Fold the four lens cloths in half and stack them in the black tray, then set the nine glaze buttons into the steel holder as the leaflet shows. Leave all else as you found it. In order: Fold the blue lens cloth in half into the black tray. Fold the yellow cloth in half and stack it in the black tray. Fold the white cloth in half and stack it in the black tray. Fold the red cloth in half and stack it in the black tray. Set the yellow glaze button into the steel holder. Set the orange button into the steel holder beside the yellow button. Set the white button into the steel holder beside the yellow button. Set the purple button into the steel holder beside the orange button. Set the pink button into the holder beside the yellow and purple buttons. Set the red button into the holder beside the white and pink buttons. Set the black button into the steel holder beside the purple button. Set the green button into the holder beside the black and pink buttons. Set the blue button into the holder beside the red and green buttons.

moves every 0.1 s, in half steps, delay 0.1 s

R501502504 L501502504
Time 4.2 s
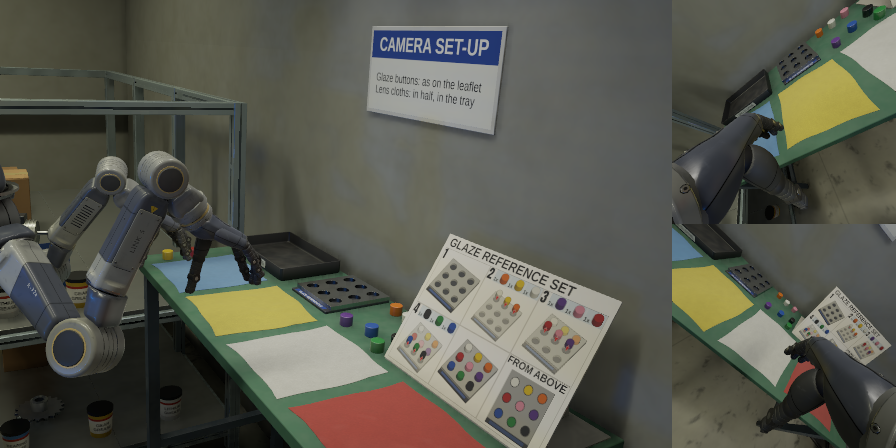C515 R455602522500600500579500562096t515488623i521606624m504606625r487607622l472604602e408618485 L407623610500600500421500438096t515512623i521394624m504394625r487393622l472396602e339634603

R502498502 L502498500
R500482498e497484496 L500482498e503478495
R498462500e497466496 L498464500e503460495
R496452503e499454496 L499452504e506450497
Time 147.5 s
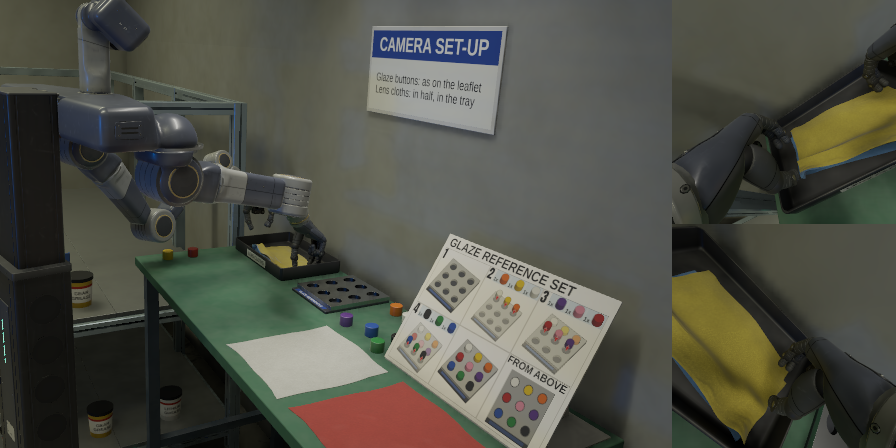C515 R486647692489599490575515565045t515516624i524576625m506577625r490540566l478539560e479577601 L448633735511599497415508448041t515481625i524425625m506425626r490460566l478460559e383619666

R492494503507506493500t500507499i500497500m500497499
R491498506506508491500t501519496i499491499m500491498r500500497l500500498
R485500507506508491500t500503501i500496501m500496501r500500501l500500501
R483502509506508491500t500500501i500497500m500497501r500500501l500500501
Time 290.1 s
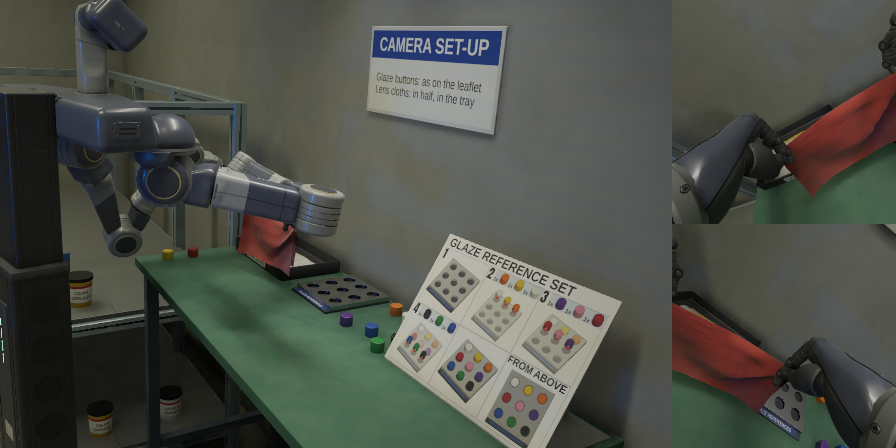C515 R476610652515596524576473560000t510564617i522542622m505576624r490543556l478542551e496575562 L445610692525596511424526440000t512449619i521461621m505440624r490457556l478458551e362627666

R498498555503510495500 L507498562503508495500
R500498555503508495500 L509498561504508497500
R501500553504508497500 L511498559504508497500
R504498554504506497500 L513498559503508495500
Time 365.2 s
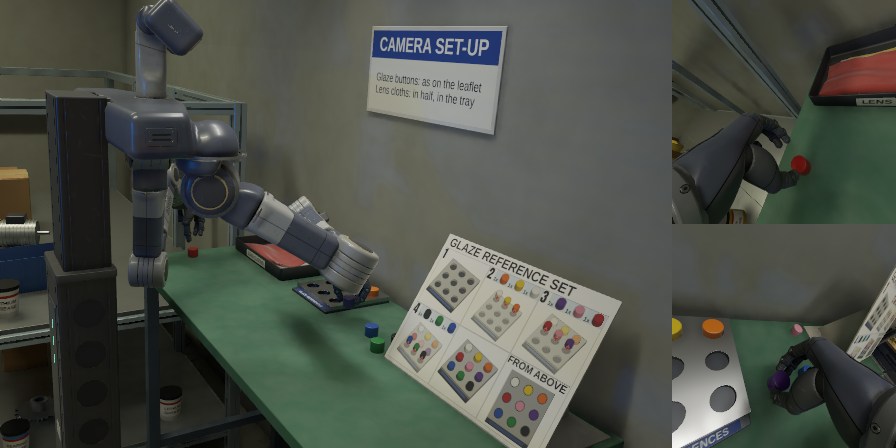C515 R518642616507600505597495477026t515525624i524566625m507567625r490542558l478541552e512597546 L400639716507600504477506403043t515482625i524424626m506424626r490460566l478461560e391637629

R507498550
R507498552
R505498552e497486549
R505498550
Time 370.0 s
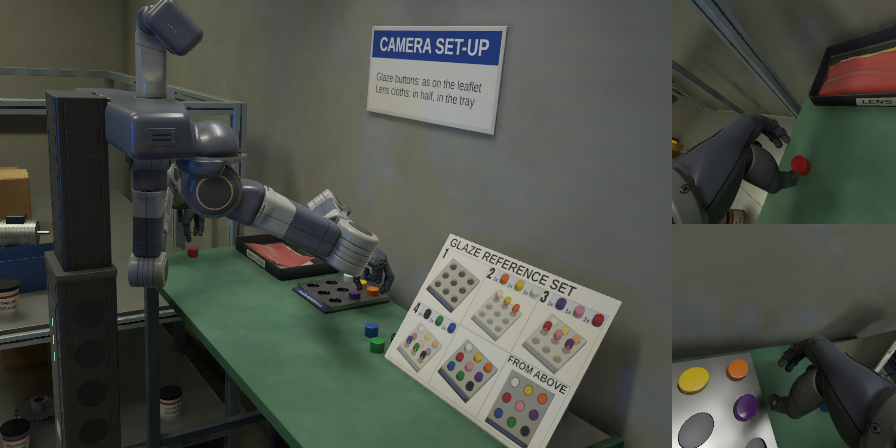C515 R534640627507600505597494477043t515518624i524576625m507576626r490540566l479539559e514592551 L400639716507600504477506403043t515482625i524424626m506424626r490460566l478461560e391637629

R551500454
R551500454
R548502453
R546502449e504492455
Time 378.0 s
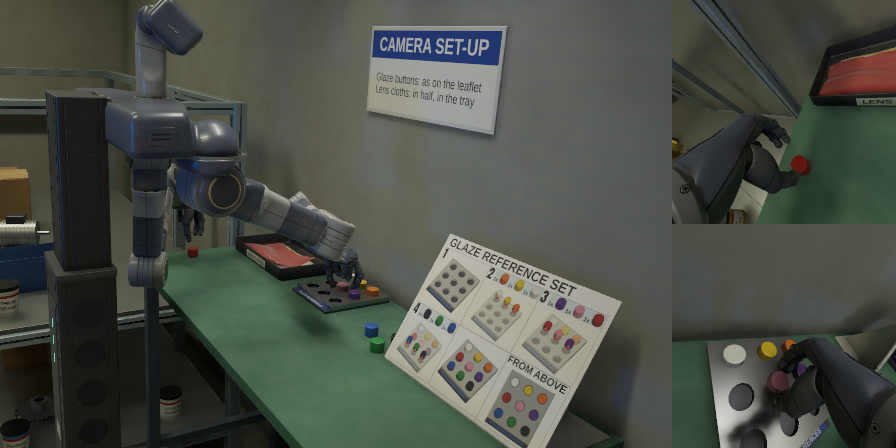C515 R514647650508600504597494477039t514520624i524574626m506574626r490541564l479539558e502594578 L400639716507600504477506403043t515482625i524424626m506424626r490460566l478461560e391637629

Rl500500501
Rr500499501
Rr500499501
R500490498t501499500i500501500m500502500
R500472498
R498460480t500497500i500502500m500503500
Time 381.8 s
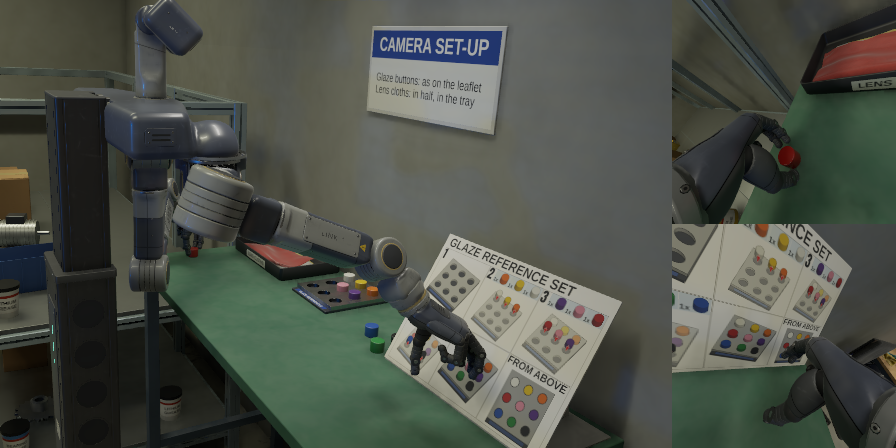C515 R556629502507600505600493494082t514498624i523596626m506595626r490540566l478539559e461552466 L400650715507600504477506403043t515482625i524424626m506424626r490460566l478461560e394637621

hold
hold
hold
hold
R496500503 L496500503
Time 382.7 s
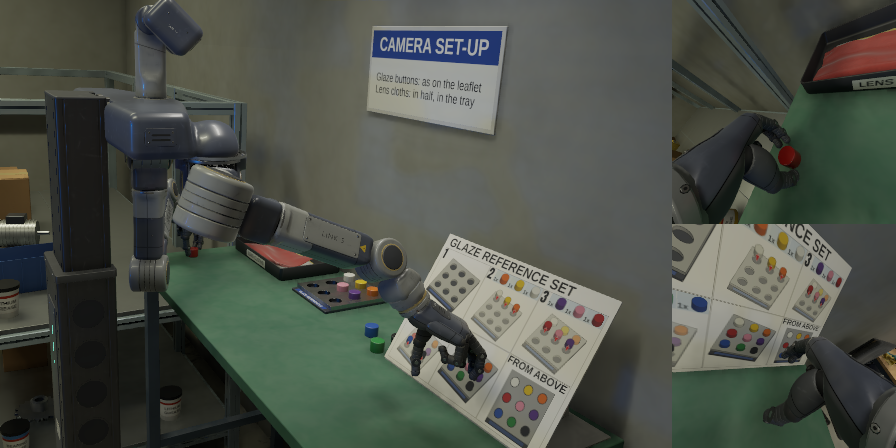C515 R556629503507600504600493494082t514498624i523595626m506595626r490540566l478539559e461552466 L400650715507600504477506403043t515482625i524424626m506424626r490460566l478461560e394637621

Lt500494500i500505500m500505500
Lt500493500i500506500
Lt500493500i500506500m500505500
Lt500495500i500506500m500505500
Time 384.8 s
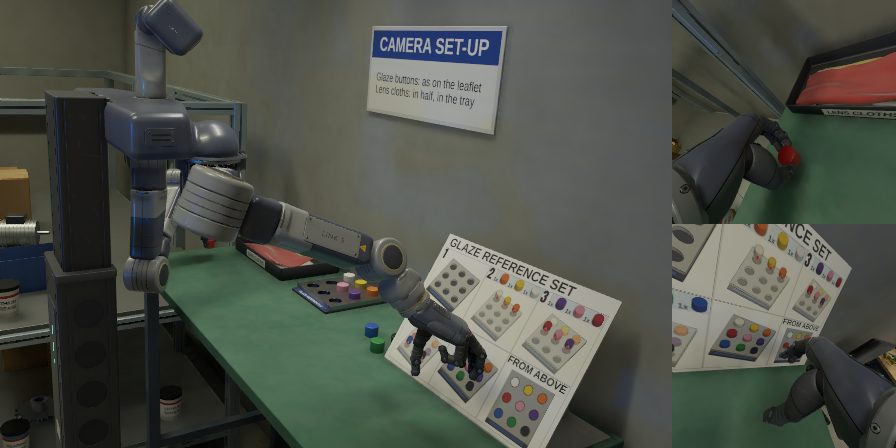C515 R556629502507600504600493494082t514498624i523596626m506595626r490540566l478539559e461552466 L418639705507600505477506403026t515473624i524432625m506432625r490458558l478459552e392636618

L571490457
L571494457500500498500
L573496456
L574498458
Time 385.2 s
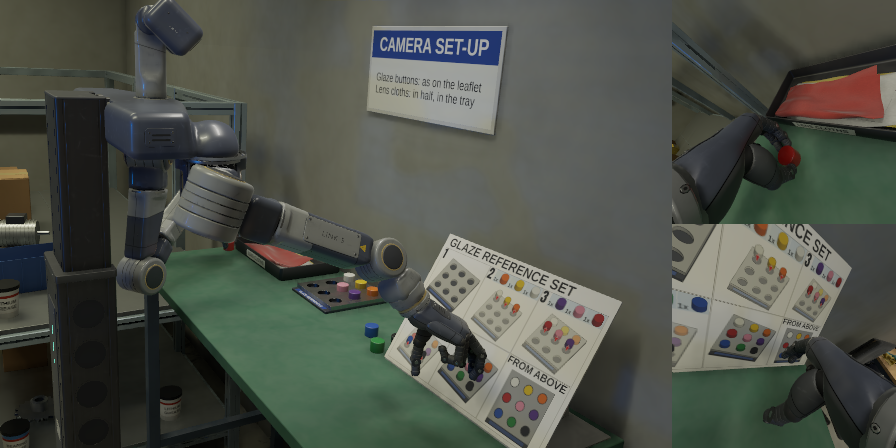C515 R556629502507600504600493494082t514498624i523596626m506595626r490540566l478539559e461552466 L434637695507600505477506403026t515473624i524432625m506432625r490458558l478459552e389636618

L572500460
L572500462
L573500464
L573500464e514498591
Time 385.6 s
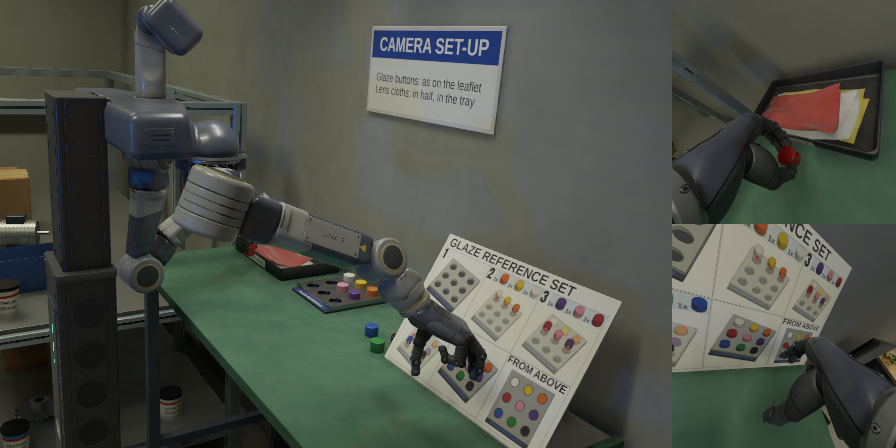C515 R556629502507600504600493494082t514498624i523595626m506595626r490540566l478539559e461552466 L451637686507600505477507403026t515473624i524432625m506432625r490458558l478459552e388637630

L575498464e524492601
L573498466
L575500464
L575500466
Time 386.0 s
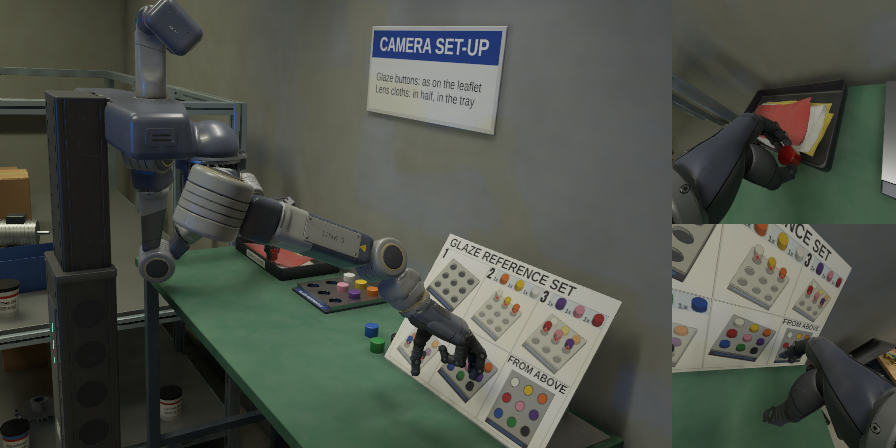C515 R556629503507600504600493494082t514498624i523596626m506595626r490540566l478539559e461552466 L467637678507600505477507403026t515473624i524432625m506432625r490458558l478459552e396634649

L576498468
L576498468
L576500468
L578504472
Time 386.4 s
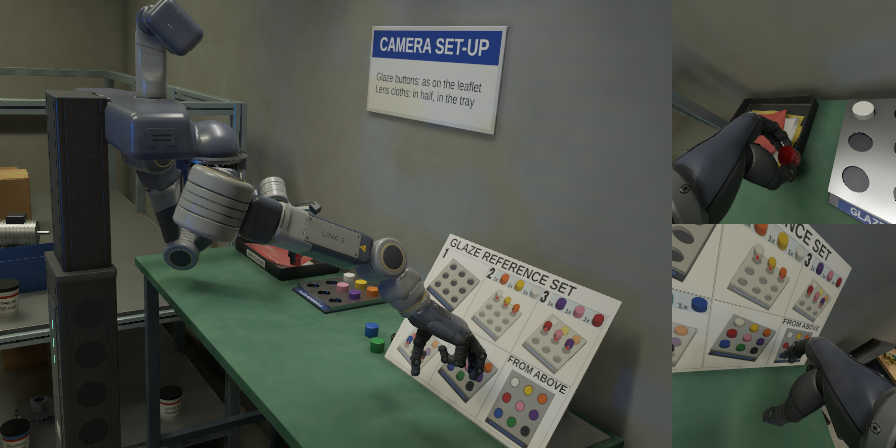C515 R556629502507600504600493494082t514498624i523595626m506595626r490540566l478539559e461552466 L485637671507600505477507403026t515473624i524432625m506432625r490458558l478459552e412628658

L579510474
L571514475e560472505
L559518477
R496498501 L542522484t499494499r500499500
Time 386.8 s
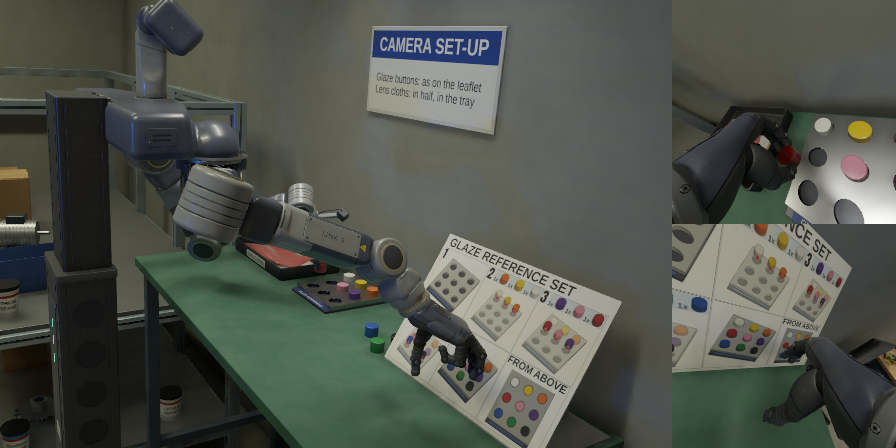C515 R556629502507600504600493494082t514498624i523596626m506595626r490540566l478539559e461552466 L501640665507600505477506403026t515473624i524432625m506432625r490458558l478459552e425623659

L525522489
L509512494
hold
Lt501495499i500503499
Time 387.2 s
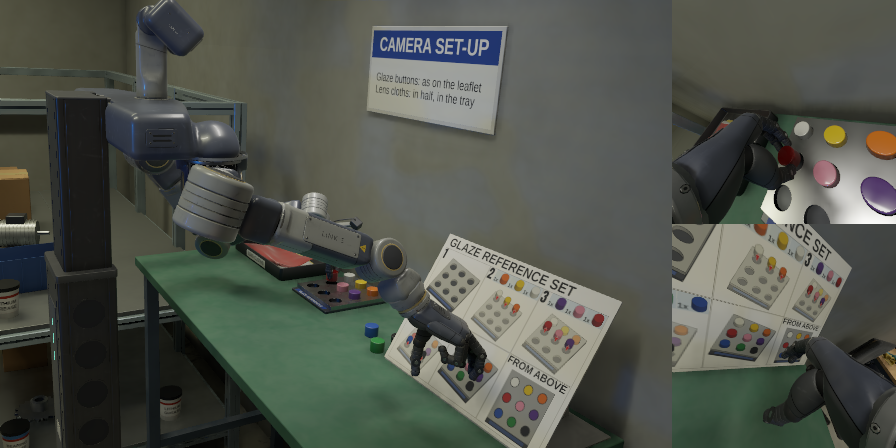C515 R556629502507600504600493494082t514498624i523596626m506595626r490540566l478539559e461552466 L507643663507600505477506403026t514473624i524432625m506432625r490457558l478459552e427622658

Lt501496499i500502499m500501499l501500501
Lr500501501
L498502500t501496499m500501500
L498504498r500501501l500500501
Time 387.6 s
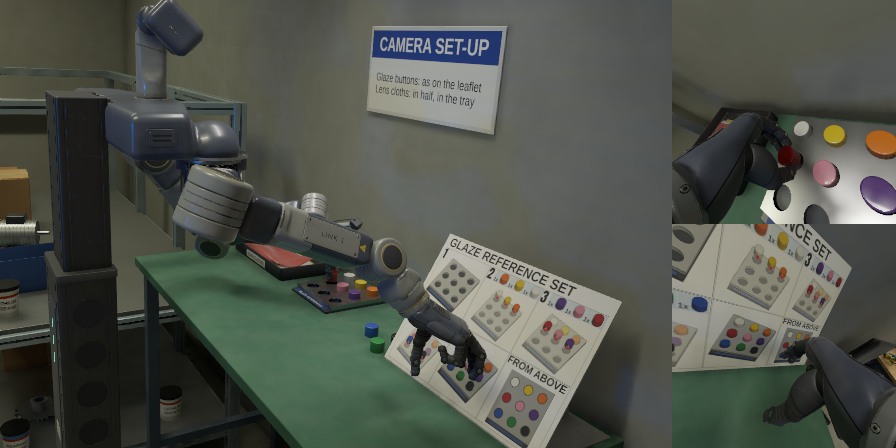C515 R556629502507600504600493494082t514498624i523596626m506595626r490540566l478539559e461552466 L507644663508600505477506403026t514473624i524432625m506431624r490458558l479459553e427622658

L498504498
L496504501
L496506501
L498506500
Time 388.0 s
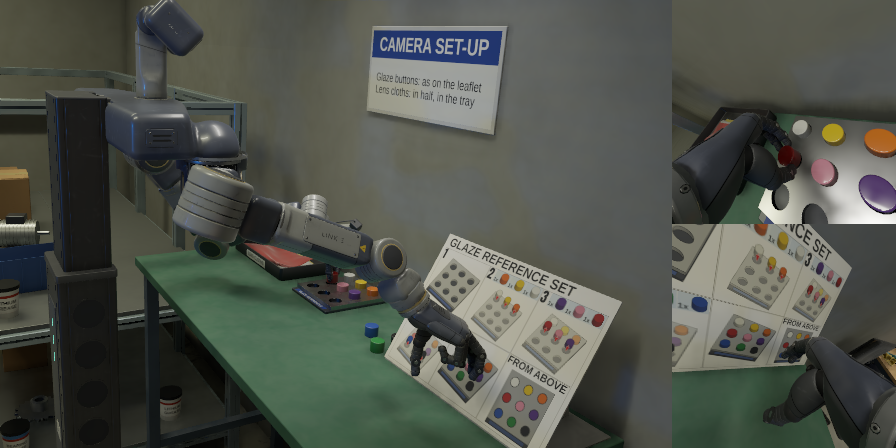C515 R556629502507600504600493494082t514498624i523595626m506595626r490540566l478539559e461552466 L506645662508600505477506403027t514473624i524432625m506431625r490459559l478459554e426623658

L498508500
L498508500
hold
L496500501
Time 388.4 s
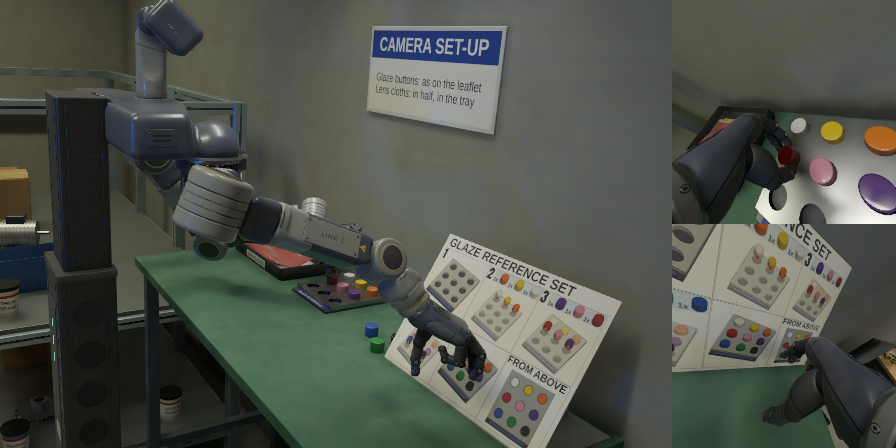C515 R556629502507600504600493494082t514498624i523595626m506595626r490540566l478539559e461552466 L507647662508600505477506403027t514473624i524432625m506431625r490459559l478459554e426623657

hold
hold
Lt501497500i500502500
Lt500499500i500501500m500501500
Lt500501500i500499500m500499500
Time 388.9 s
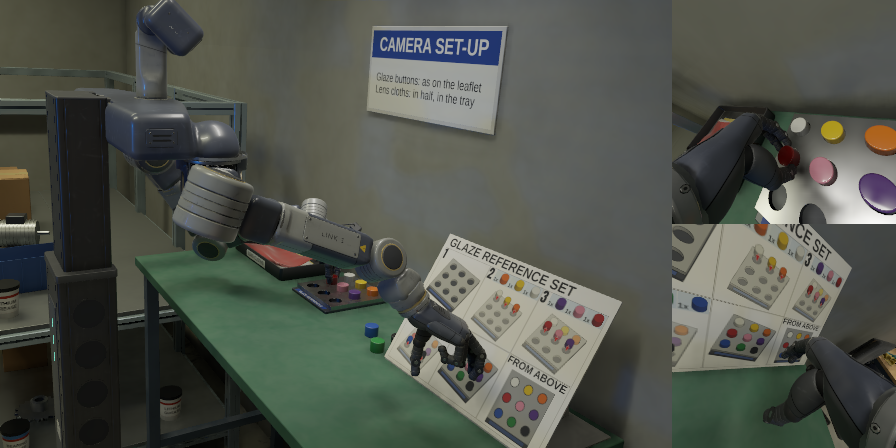C515 R556629502507600504600493494082t514498624i523595626m506595626r490540566l478539559e461552466 L506647662508600505477506403027t515473625i524432625m506431625r490459559l478459554e425623657

Lt500502500i500498500m500497500
Lt500503500i500496500m500496500
Lt500504500i500496500m500496500
Lt500504500m500498500r500500502l500501502
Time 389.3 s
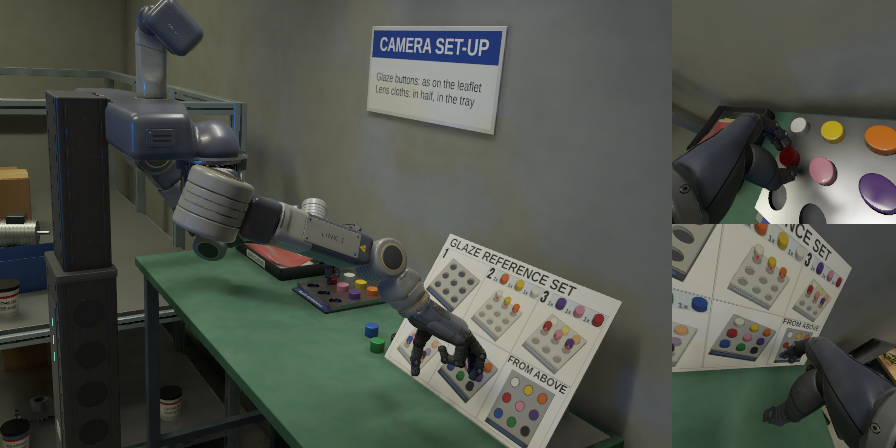C515 R556629502507600504600493494082t514498624i523595626m506595626r490540566l478539559e461552466 L506647662508600505477506403033t514476625i524429625m506428625r490459559l478459554e425623657

Lr500502503l501502503
Lr500502504
Lt501501500l501501503
Lr500500502
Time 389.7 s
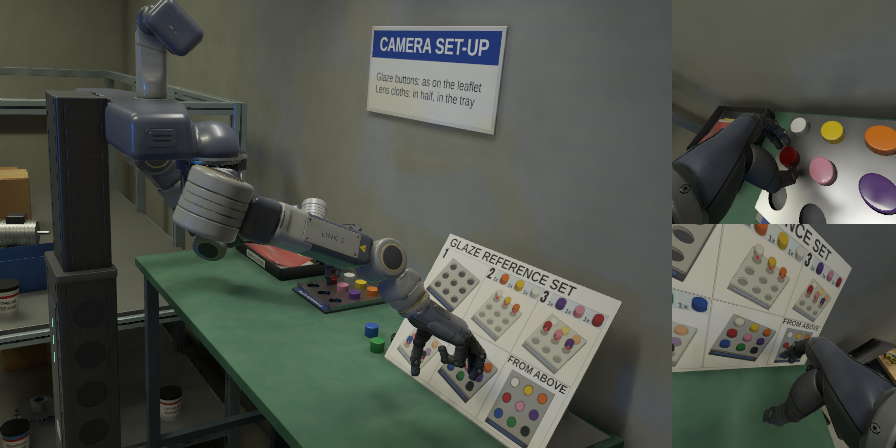C515 R556629502507600504600493494082t514498624i523596626m506595626r490540566l478539559e461552466 L506647662508600505477506403037t514479625i524427625m506427625r490461563l479461556e425623657

Lr500500502
Ll500500501
Lr500499502l500500501
hold
L498498500t500502500i500498500m500498500
L498484500
L500472498t500503500i500497500m500497500
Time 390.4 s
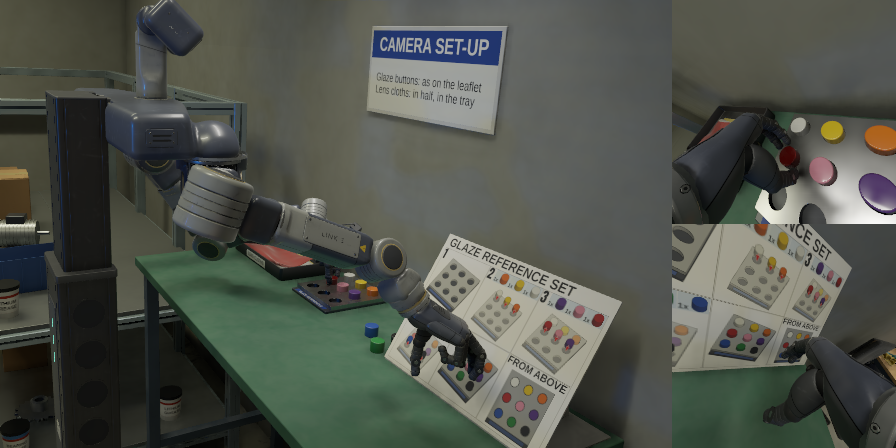C515 R556629502507600504600493494082t514498624i523595626m506595626r490540566l478539559e461552466 L506646662508600505477506403040t515480625i524426625m506426625r490460566l479461559e426623658

L506468479
L517472458500502500500t500501500
L521482449500512502500
L521490449500522502500
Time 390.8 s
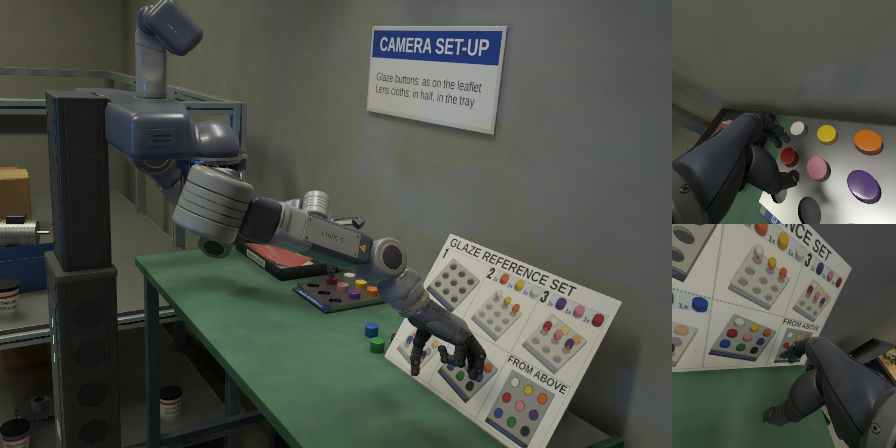C515 R556629502507600504600493494082t514498624i523595626m506595626r490540566l478539559e461552466 L509640656508600505475506403044t515482625i524424625m506423625r490460566l479461559e432620656

L517496450500526500500e512492498
L516498452500528500500
L516498452500528500500
L516498452500526500500
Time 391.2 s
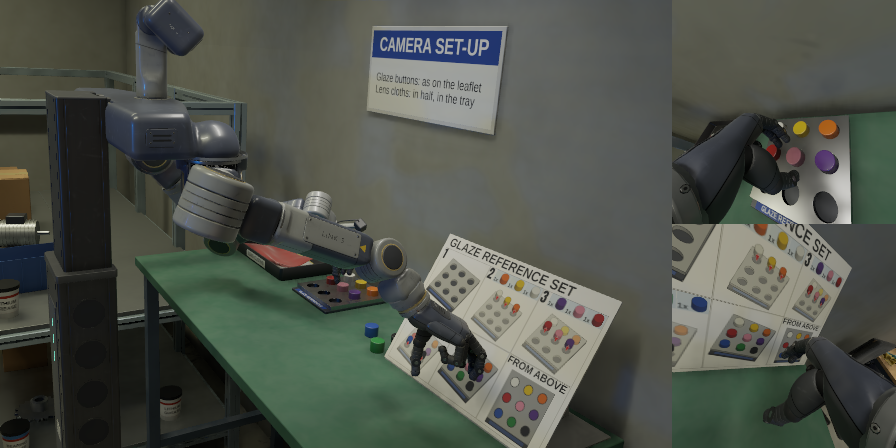C515 R556629502507600504600493494082t514498624i523595626m506595626r490540566l478539559e461552466 L514640645507600504457506410044t515482625i524424625m506423625r490460566l479461559e434619655

L516498454500526500500
L516498454498528500500
L516498454498526500500
L516498454500526500500
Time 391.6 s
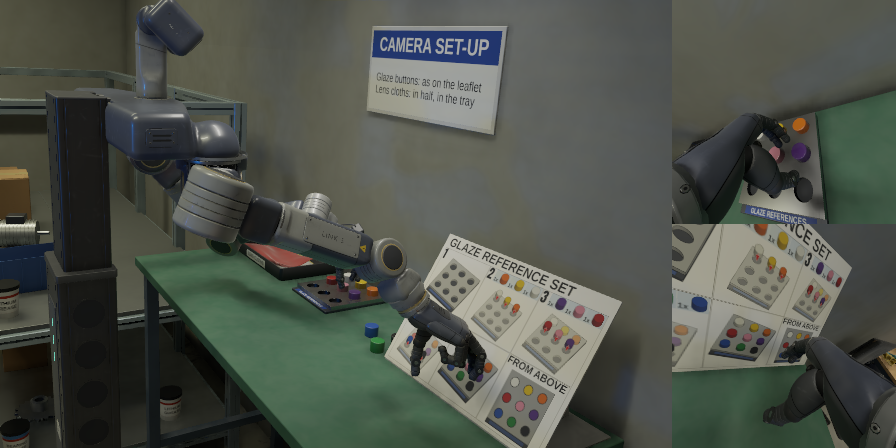C515 R556629502507600504600493494082t514498624i523595626m506595626r490540566l478539559e461552466 L518639635507600502439506421044t515482625i524424625m506423625r490460566l479461559e436618653

L518498454500528500500
L518498454500526498500e512490498
L518500454500526498500
L516500456500526498500
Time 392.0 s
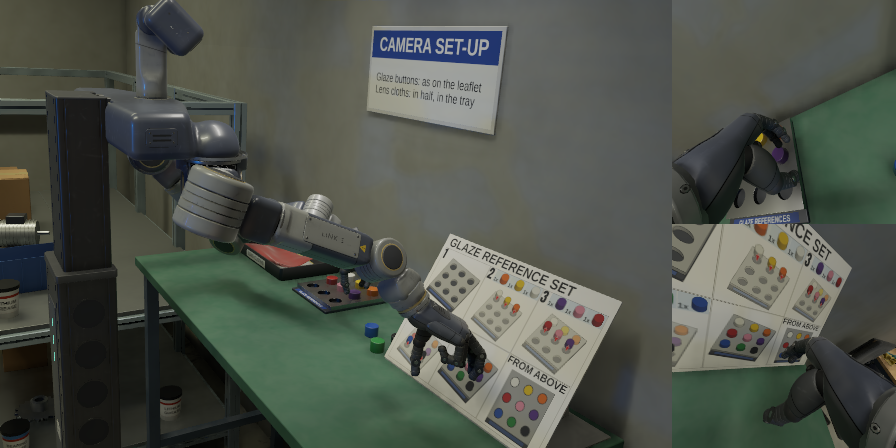C515 R556629502507600504600493494082t514498624i523595626m506595626r490540566l478539559e461552466 L522639625508600501425506434044t515482625i524424625m506423625r490460566l479461559e439616652

L516500456500526498500
L518500454498528498500
L518500456498528498500
L518500456500526498500
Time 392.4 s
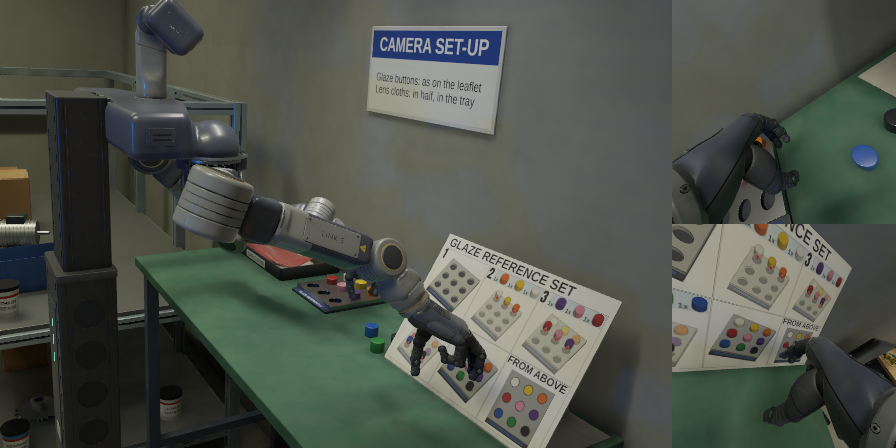C515 R556629502507600504600493494082t514498624i523595626m506595626r490540566l478539559e461552466 L527640614508600498413506451044t515482625i524424625m506423625r490460566l479461559e441615650

L520500454500526498500
L522500451500526498500
L523502449500526498500e521482490
L523502449500526498500
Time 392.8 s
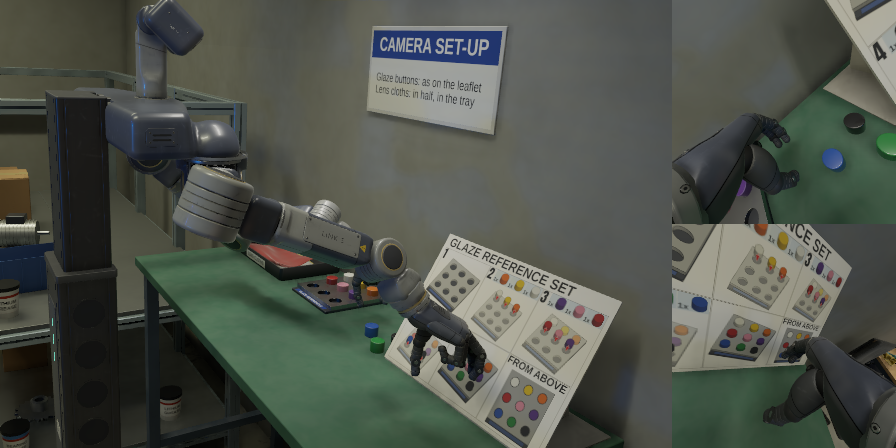C515 R556629502507600504600493494082t514498624i523596626m506595626r490540566l478539559e461552466 L532640604508600497405507470044t515482625i524424625m506423625r490460566l479461559e445612648

L526502444500526498500
L530502440500524498500
L531504437500522498500
L533508435502518498500
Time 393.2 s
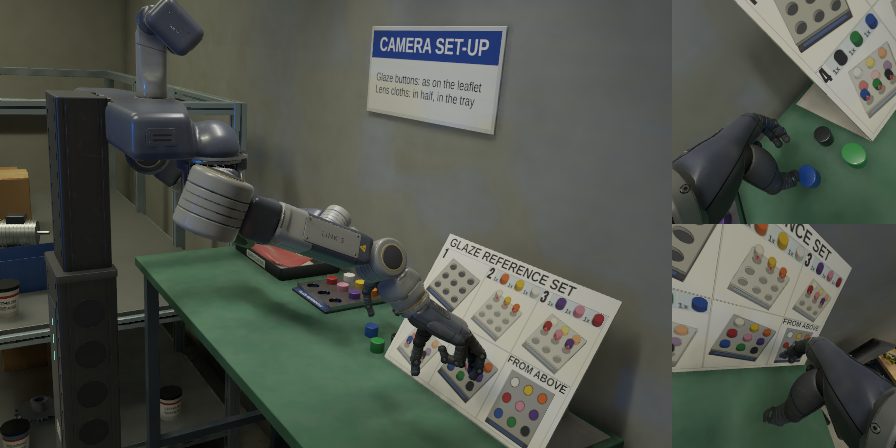C515 R556629502507600504600493494082t514498624i523595626m506595626r490540566l478539559e461552466 L539641591508600496401508488044t515482625i524424625m506423625r490460566l479461559e451607641

L528520442502512498500
L520532454500506498500
L508536476
L501530494
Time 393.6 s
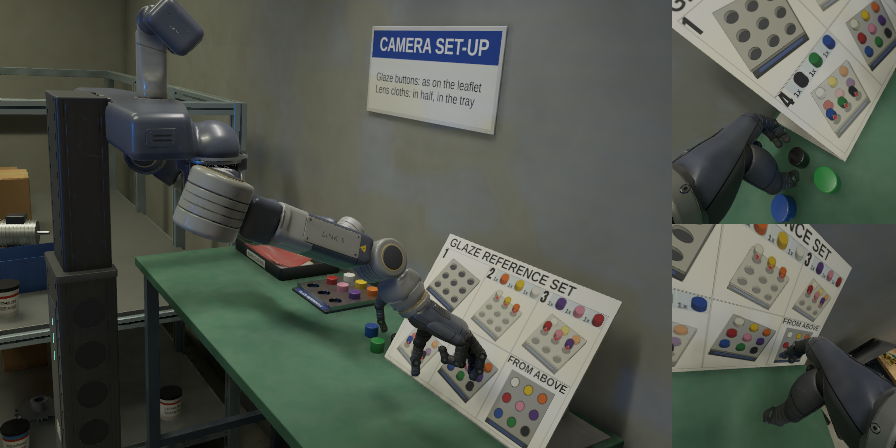C515 R556629502507600504600493494082t514498624i523596626m506595626r490540566l478539559e461552466 L545647579508600496400508496044t515482625i524424625m506423625r490460566l479461559e454604633

L496518501
hold
L496498501500502500500
hold
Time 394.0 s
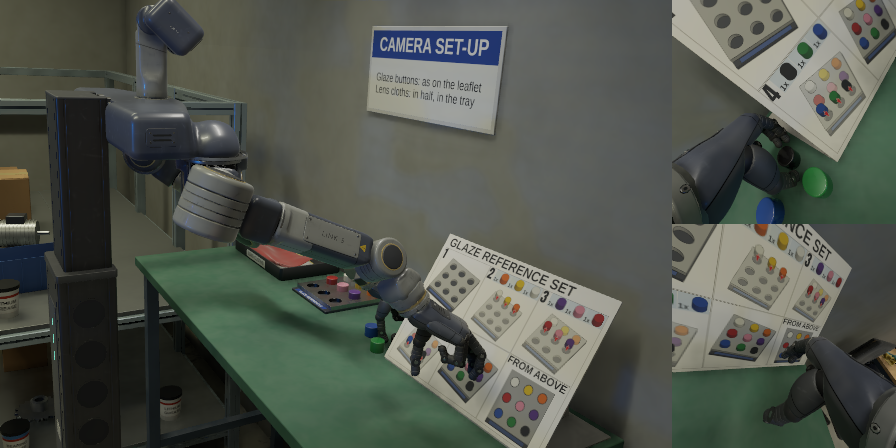C515 R556629503507600504600493494082t514498624i523595626m506595626r490540566l478539559e461552466 L545650579509600496400509496044t515482625i524424625m506423625r490460566l479461559e454605632

hold
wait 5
L496496501t500497500i499501500
L494494503t500493499i499503500m500502500r500500498l500499499
Lt500494500i500507500m500507500r499500500l500500501
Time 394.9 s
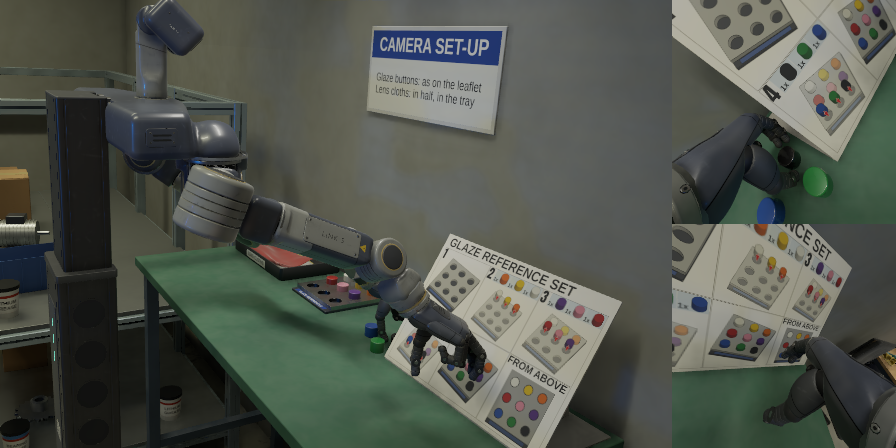C515 R556629502507600504600493494082t514498624i523596626m506595626r490540566l478539559e461552466 L545650579508600496400508497042t515481625i524424625m506423625r490460566l479461559e454605633

Lt500496500i500505500m500510500r500500501l500500501
Lt500497500i500505500m500504500r500500501
L498498500t500496500i500505500m500504500
Lt500498500i500501500m500501500
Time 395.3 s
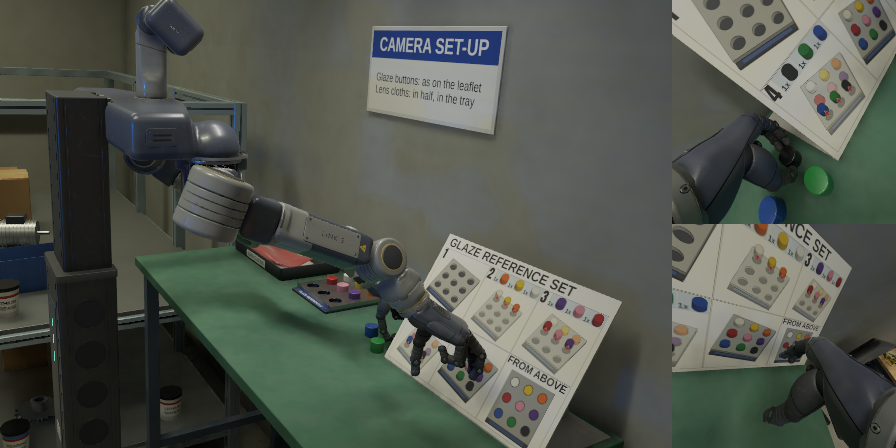C515 R556629502507600504600493494082t514498624i523596626m506595626r490540566l478539559e461552466 L544650579508600496400508497029t515475624i524431625m506431625r490460566l478461560e454605633

Lt500494498i500502499m500503499r500500497l501499498
hold
Lt501493498i500504499m500504499r500500497l501500497
Lt501494499r500500497l500500498
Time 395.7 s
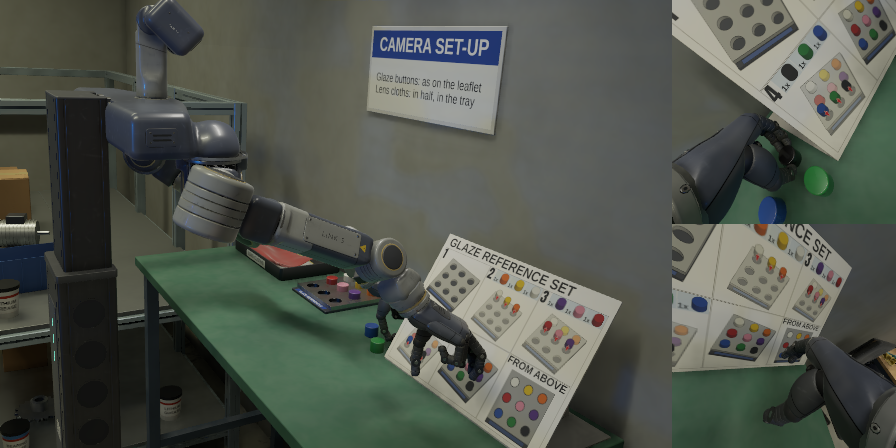C515 R556629502507600504600493494082t514498624i523595626m506595626r490540566l478539559e461552466 L544650579508600496400508497026t515473624i524432625m506433625r490460564l479460558e454605633

Lr500500497l500500498
Lr500500497l500500498
Lr500500497l500499498
L496496501
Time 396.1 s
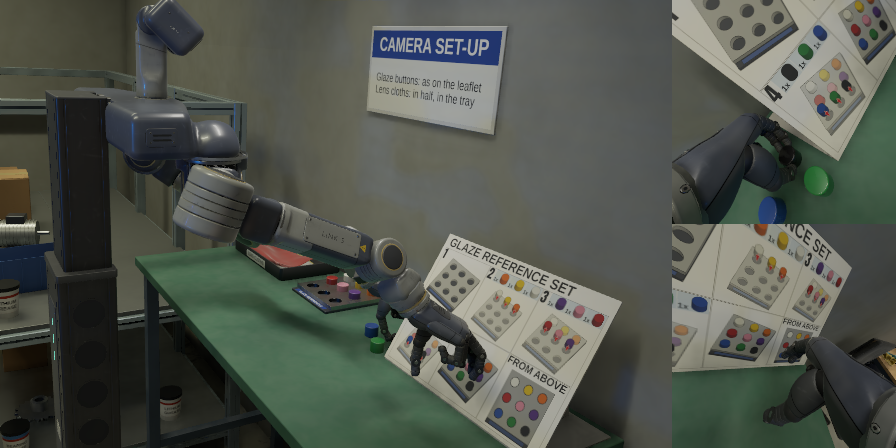C515 R556629502507600504600493494082t514498624i523595626m506595626r490540566l478539559e461552466 L544650579508600496400508497026t515474624i524432625m506434625r490460560l479460555e454605633

L496488501i499503500r500499498l500499498
L495476505e506490509
L490462512500500498500
L484454521t500494499r500499499
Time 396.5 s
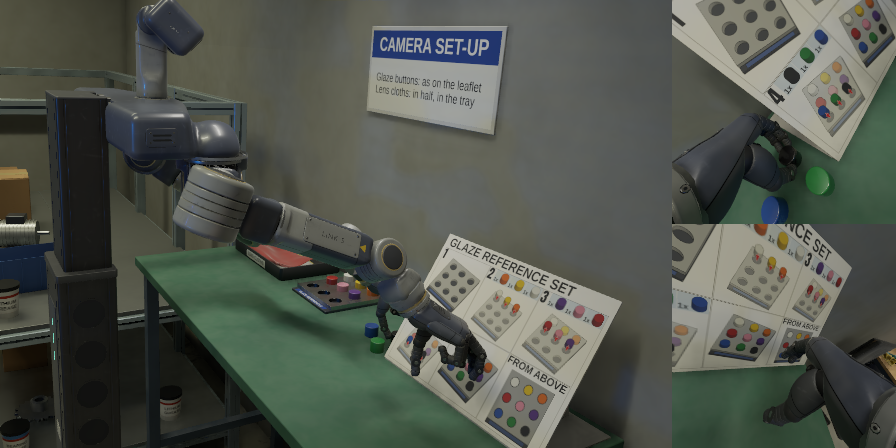C515 R556629502507600504600493494082t514498624i523595626m506595626r490540566l478539559e461552466 L544646580509600496400509497026t515474624i524432625m506434625r490459558l478459553e454604635

L474464533498504500500
L465480543498508500500
L461490552500510500500
L459494554500510500500
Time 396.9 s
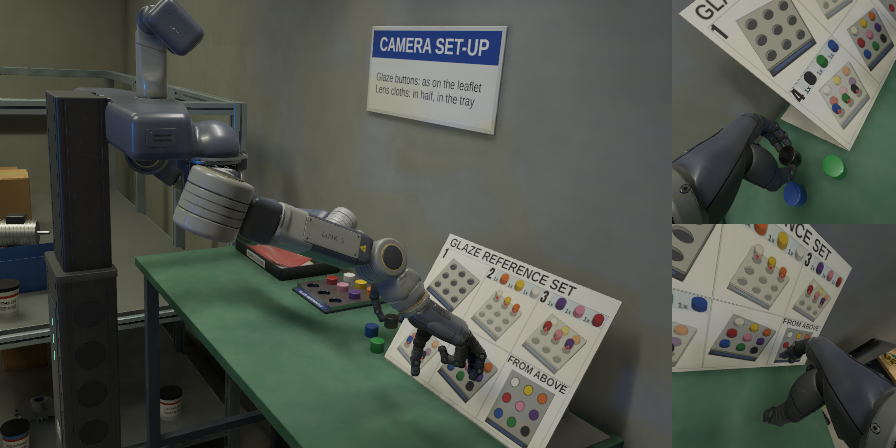C515 R556629502507600504600493494082t514498624i523596626m506595626r490540566l478539559e461552466 L538640588509599494400509500026t515474624i524432625m506434625r490458558l478459553e449609645

L457496557500510500500e463522552
L455496557500512500500
L456496559500512500500
L458500558500510502500
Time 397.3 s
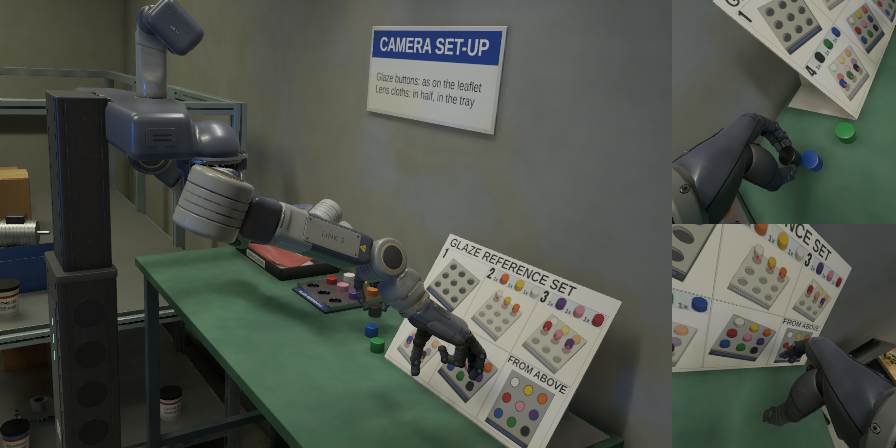C515 R556629502507600504600493494082t514498624i523595626m506595626r490540566l478539559e461552466 L529639600509599494401510509026t515474624i524432625m506434625r490458558l478459553e439614656

L460500558500508502500
L460500558500508500500
L459502556500508500500
L460502558500508502500e454514529
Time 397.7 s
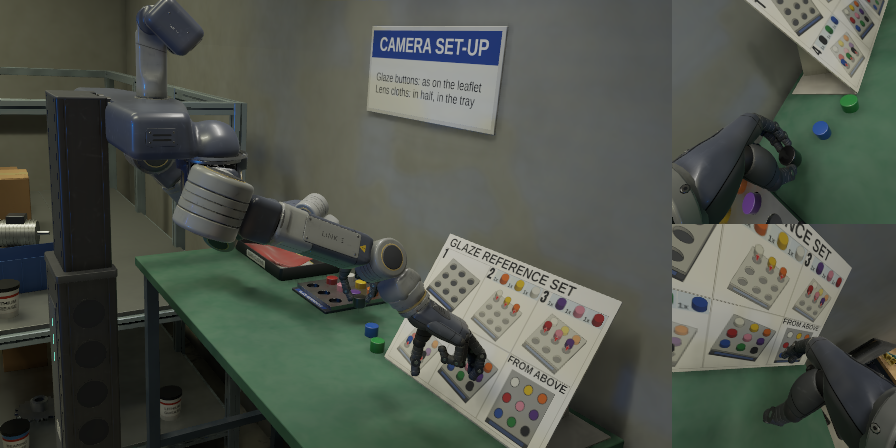C515 R556629502507600504600493494082t514498624i523595626m506595626r490540566l478539559e461552466 L521639613509599493402510515026t515474624i524432625m506434625r490458557l478459553e428620662

L459502556500508502500e454510527
L461504556500508500500e453512519
L464506549500506500500
L469508542500504500500
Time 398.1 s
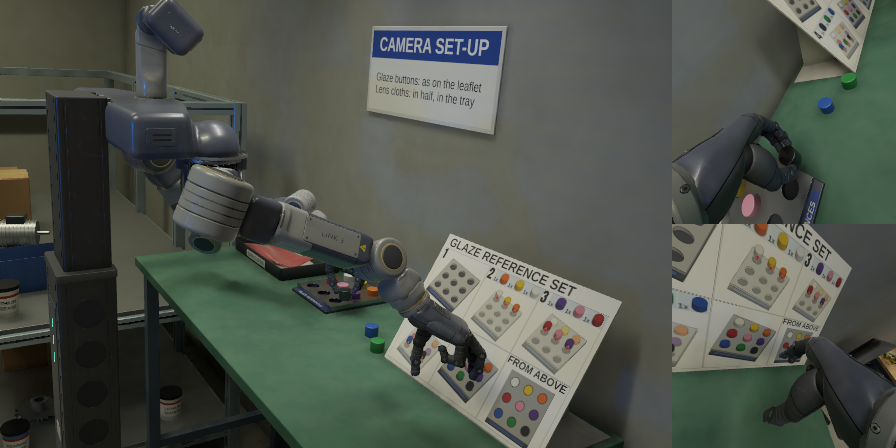C515 R556629502507600504600493494082t514498624i523596626m506595626r490540566l478539559e461552466 L513641625508599493403510521026t515474624i524432625m506434625r490458557l478459553e417623666

L477510533
L486512521
L492508510
hold
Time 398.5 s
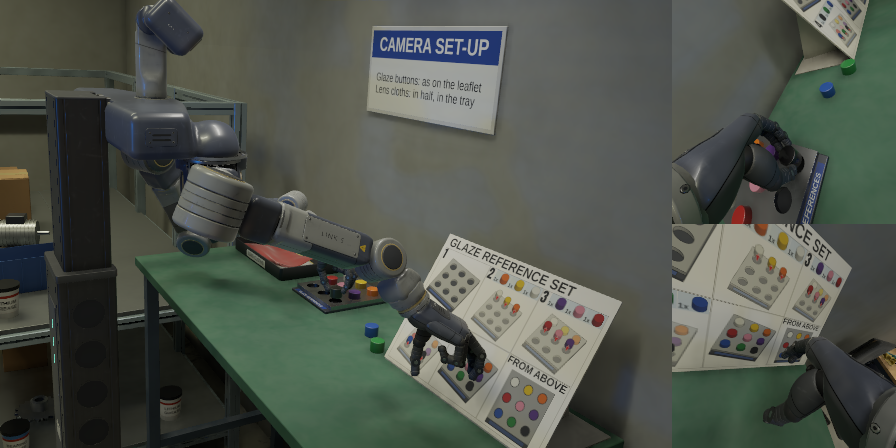C515 R556629502507600504600493494082t514498624i523595626m506595626r490540566l478539559e461552466 L509643631508599493403510522026t515474624i524432625m506434625r490458558l478459553e412625666

hold
L496502501
L496506503
L496508503
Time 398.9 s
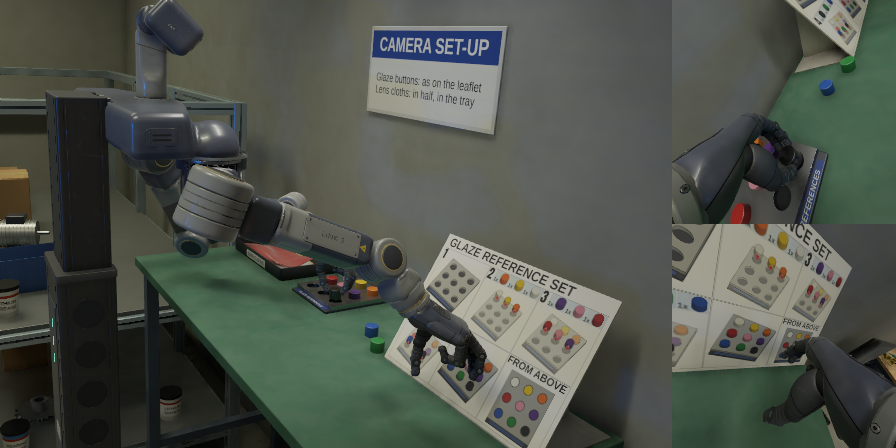C515 R556629502507600504600493494082t514498624i523595626m506595626r490540566l478539559e461552466 L509644631508599493403510522026t515474624i524432625m506434625r490458558l478459553e411625665

L498506500
L498506500
L498506500
L498508500
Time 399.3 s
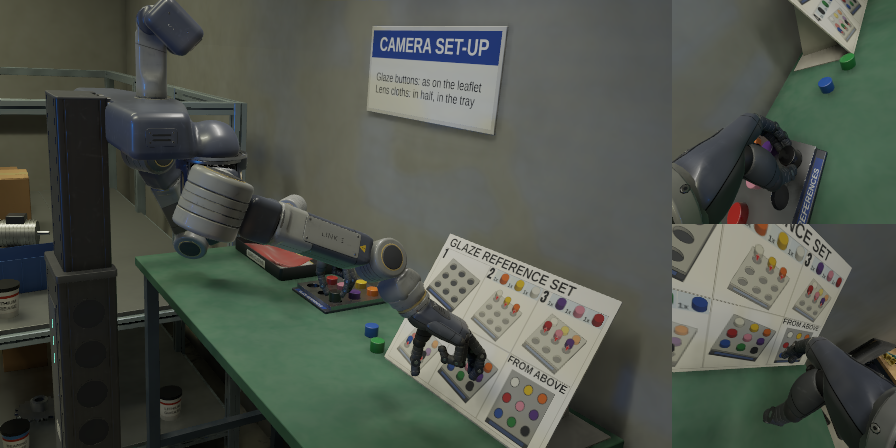C515 R556629502507600504600493494082t514498624i523596626m506595626r490540566l478539559e461552466 L509646631508599493403509522026t515474624i524432625m506434625r490458557l478459553e411626665

L496508501
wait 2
L498498500
hold
Lt501496499m500502499
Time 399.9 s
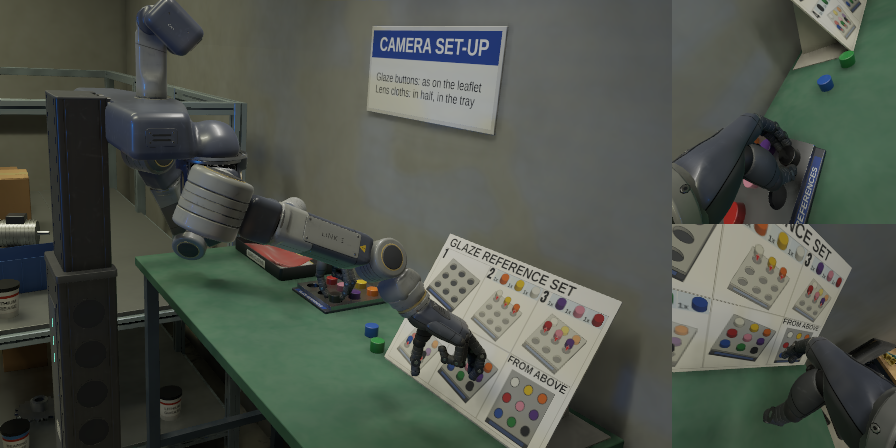C515 R556629502507600504600493494082t514498624i523595626m506595626r490540566l478539559e461552466 L509647631508599493403510522026t515474624i524432625m506434625r490458557l478459553e410626664

Lt500499500i500501500m500501500
Lt500501500i500499500m500499500
Lt500502500i500498500m500498500
Lt500503500i500496500m500496500
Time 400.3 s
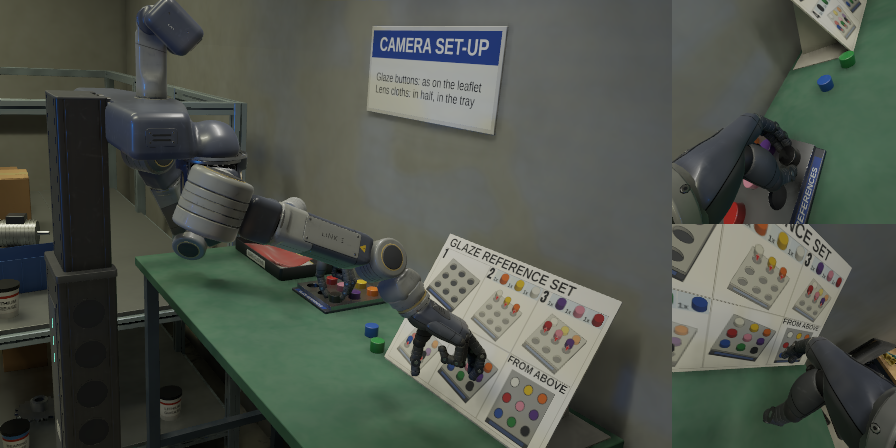C515 R556629502507600504600493494082t514498624i523596626m506595626r490540566l478539559e461552466 L509647631508599493403510522028t515475624i524431626m506433625r490458558l478459553e410626664

Lt500504500i500495500m500495500
Lr500500502l500500502
Lm500497500r500500504l500500503
Lr500501503l500501503
